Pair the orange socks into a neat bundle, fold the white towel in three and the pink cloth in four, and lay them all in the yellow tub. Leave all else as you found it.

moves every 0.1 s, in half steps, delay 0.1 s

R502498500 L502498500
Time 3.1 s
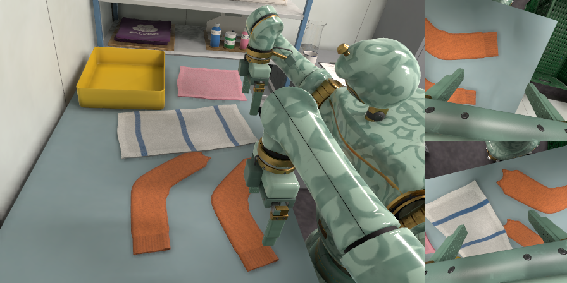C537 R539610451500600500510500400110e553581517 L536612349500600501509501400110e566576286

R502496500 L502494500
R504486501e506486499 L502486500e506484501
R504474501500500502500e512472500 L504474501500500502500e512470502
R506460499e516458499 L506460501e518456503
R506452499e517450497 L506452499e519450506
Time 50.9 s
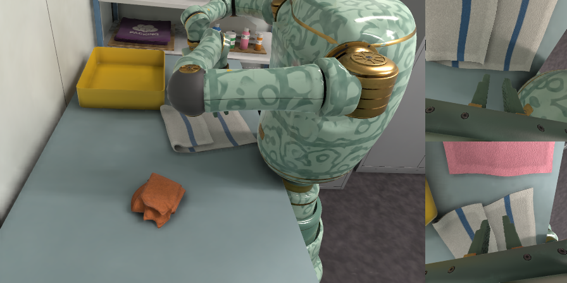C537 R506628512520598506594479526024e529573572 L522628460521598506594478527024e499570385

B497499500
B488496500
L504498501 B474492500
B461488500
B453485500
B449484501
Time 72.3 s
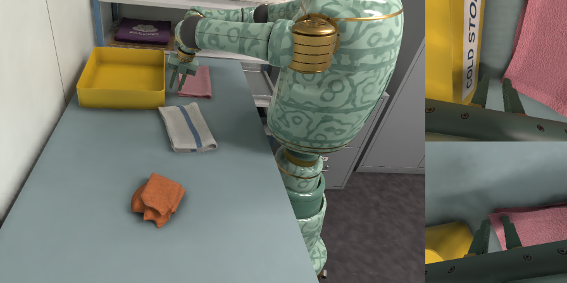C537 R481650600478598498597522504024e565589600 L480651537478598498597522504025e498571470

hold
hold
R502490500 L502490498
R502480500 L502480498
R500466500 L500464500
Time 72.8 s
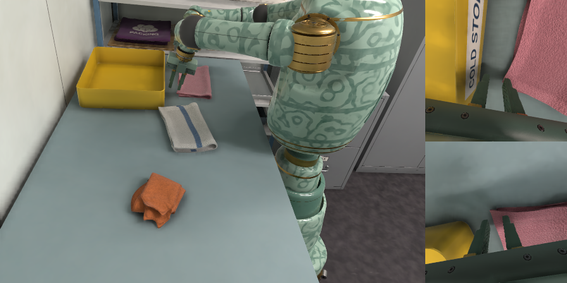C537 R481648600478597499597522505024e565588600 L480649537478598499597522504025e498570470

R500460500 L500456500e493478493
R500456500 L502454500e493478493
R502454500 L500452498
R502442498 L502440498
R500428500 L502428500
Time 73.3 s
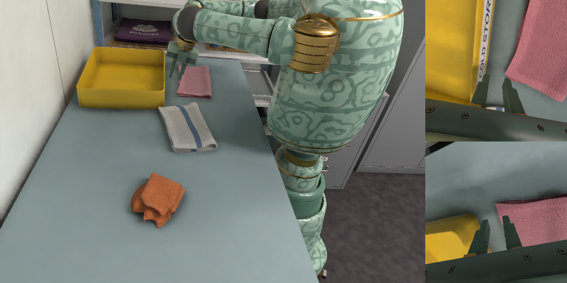C537 R481638600478597499597523504024e565584602 L480639537478598499597522504025e496564468

R502438500 L502438500
R502460500 L500460498
R500484500 L500484498
R500494500 L500494500
hold
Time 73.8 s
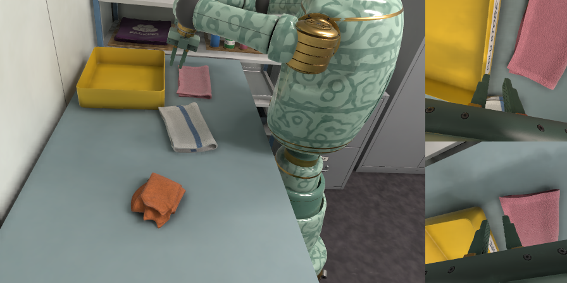C537 R481627600478597498597523504024e565578604 L480628537478598499597522504025e495556467

hold
B500500501
B500500510
B500500526
B500500544
R499498496 B499499558
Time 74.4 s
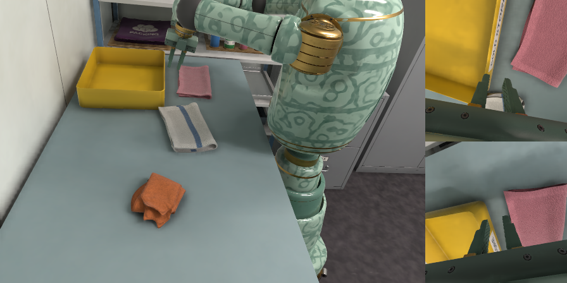C537 R473627591478597497597523511024e557578602 L477628529478598497597522511025e496556460

B499499565
B500499565
B500500559
B500500549
B500500532
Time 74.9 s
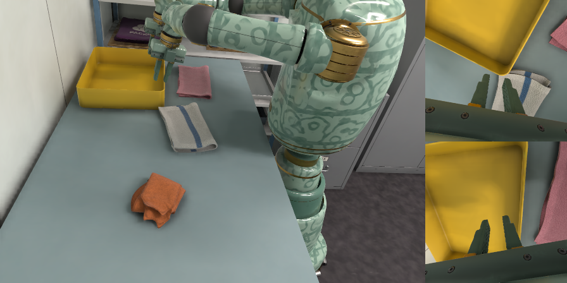C537 R453627563479597492593522530024e535578591 L469628502479598493593522530025e502556441

hold
hold
hold
hold
hold
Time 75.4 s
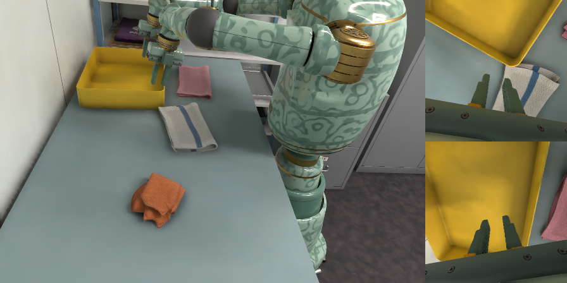C537 R450627557479597492591522534024e529578588 L469628497480598492592522534025e504556436

hold
hold
R516500513502488498518
R535504531504474499526
R561512556509456498500
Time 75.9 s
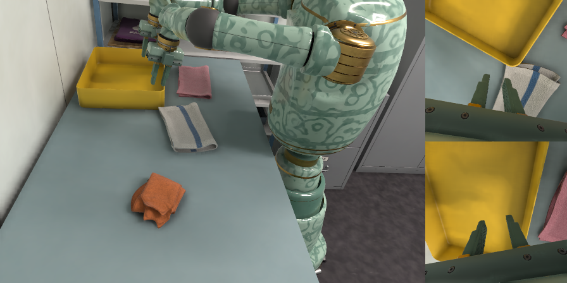C537 R453628560481598492588521542050e532577591 L469628497480598492592522534025e504556436

R580520574509442496500
R588524582509434496500
R592526582509430496500
R594526585507430495500
R594526585505430493500
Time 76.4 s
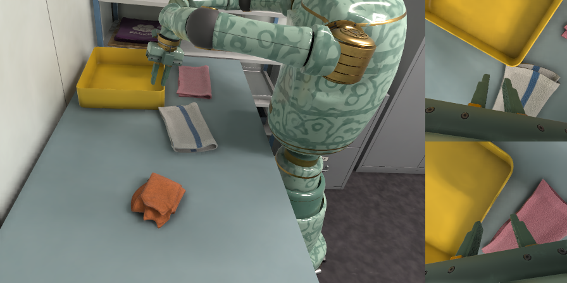C537 R473633578488599491556514581050e546575604 L469628497480598492592522534025e504556436

R592528584505430495500
R587530579503434494500
R573540565501444496500
R558548551501456496500
R535546531500472498500
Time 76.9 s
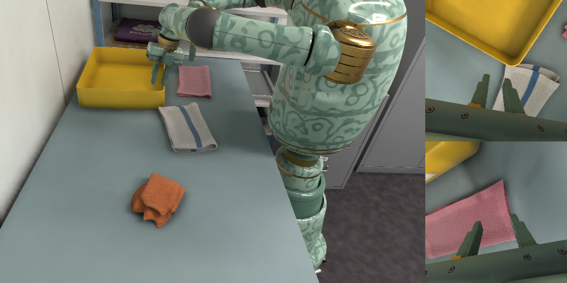C537 R495643598498599490504510599050e564571614 L469628497479598492592522534025e504556436

R517536515500486498500
R507520505
hold
hold
hold
R499512496
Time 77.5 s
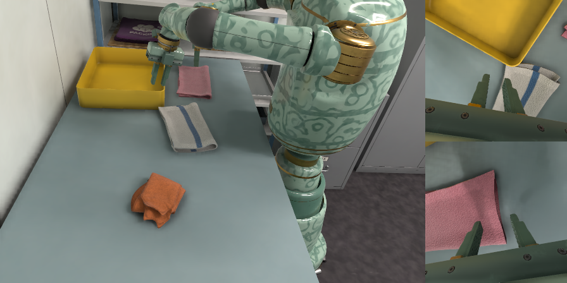C537 R498649601500599490495510599050e567573614 L469628497479598492592522534025e504556436

R494536491
R494544491500502500500
R497528495
R498512498
R500510498
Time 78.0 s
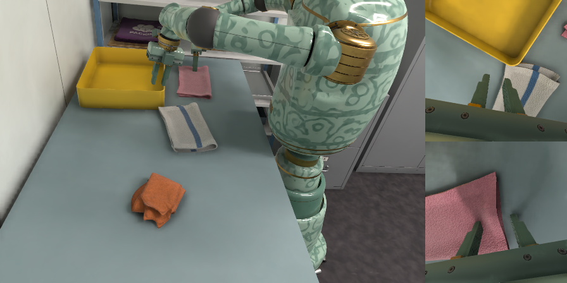C537 R497655600500600491496509599050e564576613 L469627497479598492591522534025e504556436

R500508498
R500506500
R500504500
hold
hold
R499504494498500502491
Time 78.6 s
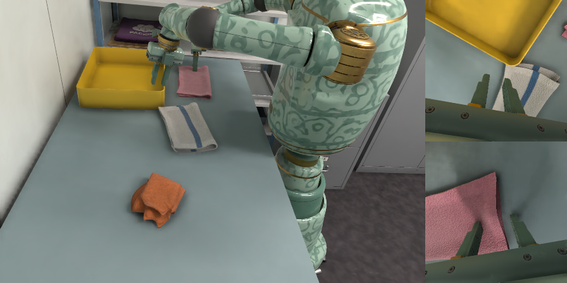C537 R497655600500600490496510599050e564576613 L469628497479598492592522534025e504556436

R500504490496500501481
R500504488494500499500
R500504490494500499490
R500504488492500500500
R502504490490500500490
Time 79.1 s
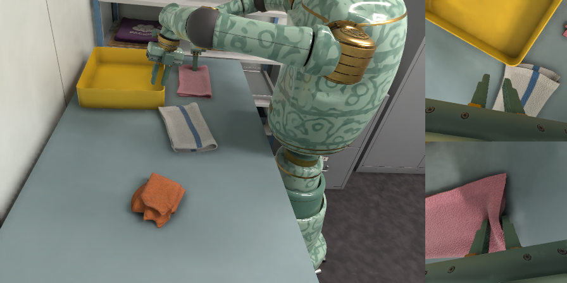C537 R497655598500599486496514599021e564576613 L469627497479598492592522534025e504556436

R503504486490500500500
R502504488492500499493
R503504486496500499494
R503506486498500500495
R502506488500500500495
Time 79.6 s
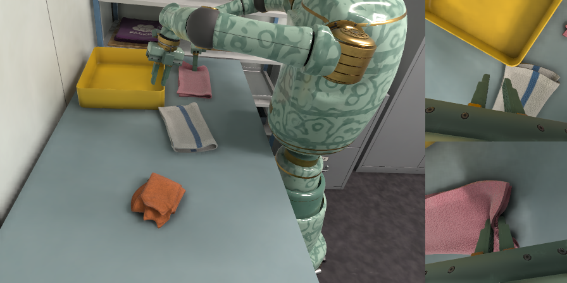C537 R497655596500598480496520598010e565576613 L469628497479598492592522534025e504556436

R501504492500500500495
R503494486502500498500
R504480478506500499500
R504458466512500500500
R504440458516500501500
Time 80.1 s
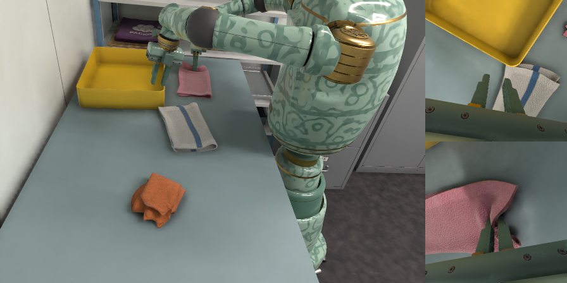C537 R497653593500598482496518598008e565576613 L469628497480598492592522534025e504556436

R503446462514500501500
R501460474510500500500
R500480488
R501492496502500500500
hold
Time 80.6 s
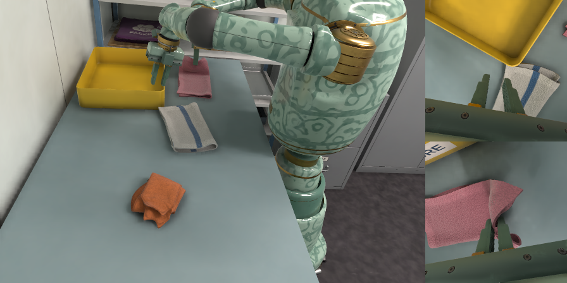C537 R498642585500600492496508600008e564572614 L469628497480598492592522534025e504556436

hold
hold
hold
R503492484502500500500
R503482464504500501500
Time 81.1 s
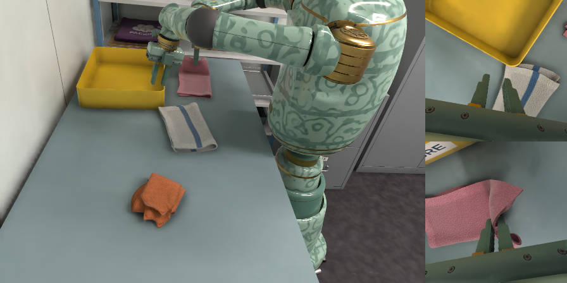C537 R498642585500600492496508600008e564572614 L469628497479598492592522534025e504556436

R504468436508500500500
R506464414508500500500
R506478401506502499500
R507500398504502501500
R506522401
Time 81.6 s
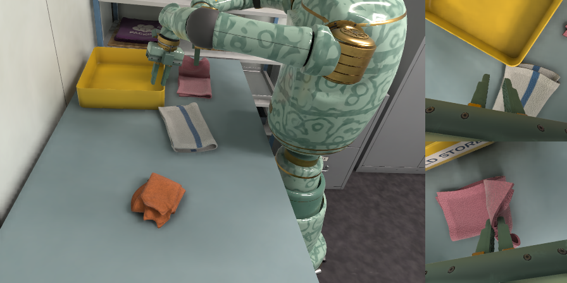C537 R499636565499600498497502600008e554574609 L469628497479598492592522534025e504556436

R507536408502500500500
R505544418
R505546432500502500500
R505538452
R504524470498500500536
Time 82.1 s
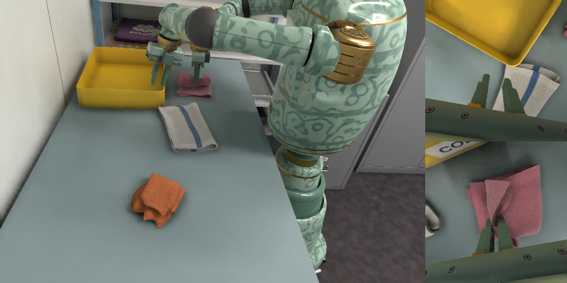C537 R500646544500600500498500600008e544583600 L469628497479598492592522534025e504556436

R503512484
R501504494500500502500
R500500500
R500498500
R502498488
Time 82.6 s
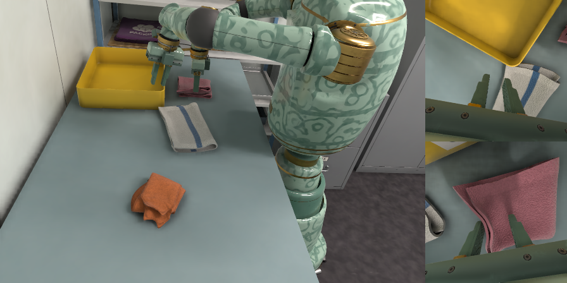C537 R500649541499600499498501600044e543585598 L469628497479598492592522534025e504556436

R503498474
R503498462
R502498456
R503498454
R504498456
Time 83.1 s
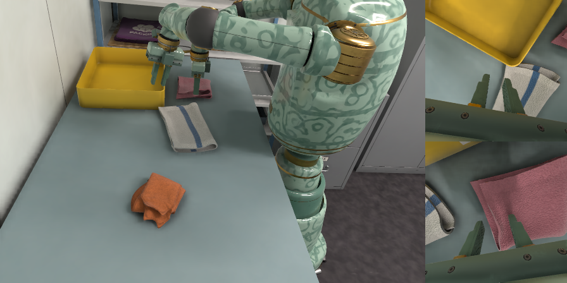C537 R500649533499600499498501600044e538587593 L469628497480598492592522534025e504556436

R503498460
R502498466
R502500480
hold
hold
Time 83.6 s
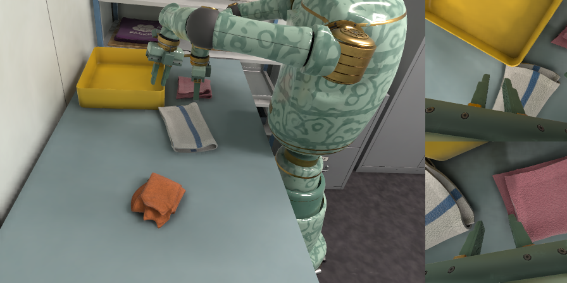C537 R500649524499600500498500600044e535588588 L469628497479598492592522534025e504556436

hold
R502490500
R502480500
R500468500
R500462498500502498512 L503500496500500500525
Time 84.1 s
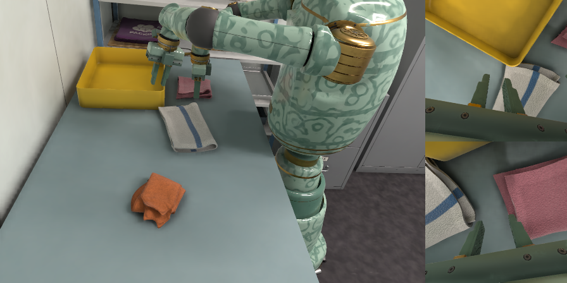C537 R501645525499600499498501600044e534586589 L469628497479598492592522534025e504556436

R496468491500512498500 L507502485500500498500
R493482482500524498507 L514504468501502494530
R493488470501542496500 L525510444504502489500
R499490459503558494500 L535518423505502485500
R501494451503566494500e472508456 L539524414505504483500
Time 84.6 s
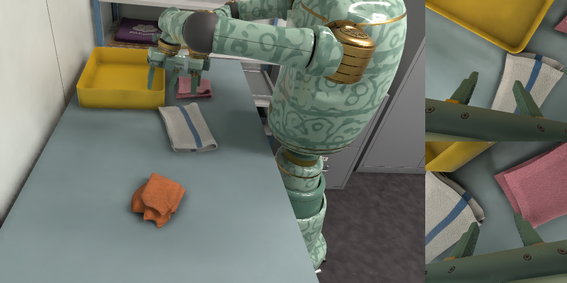C537 R499640519502600500526500597063e530586584 L474630487486599494593515533063e503557423

R497498451503566494500e472502454 L541526412505504483500
R475500450503566494500e467496447 L541528412505502483500
R448498452505568495500e463494436 L541528412505502483500
R424500451505568495500e461494424 L539530412505504483500
R411504453505566495500e463486418 L536530415505504485500
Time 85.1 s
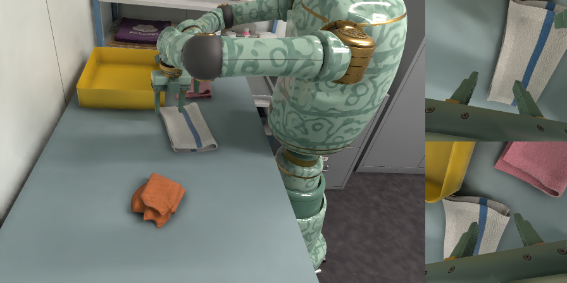C537 R492640507506600501573495568063e523586573 L483636466499600499595501531063e504560403

R420516459505558497500e470492419 L534538429505502487500
R440528464506548499500e481500429 L526542448502502488500
R464534477504534501500e489504449 L516538468501502492500
R482530486502520500500e497506471 L507526483
R493518495 L503514493
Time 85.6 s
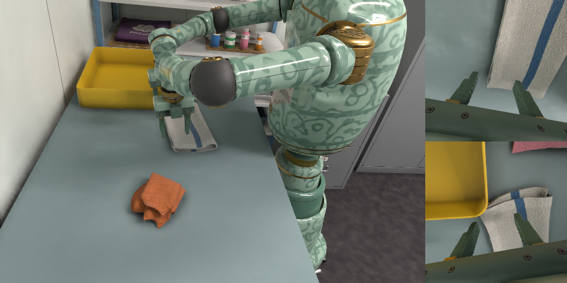C537 R475646498509600502595490530063e516585552 L489646451509600503595491529063e510566387

R498508498500502502500 L503504496
R500500502
hold
hold
hold
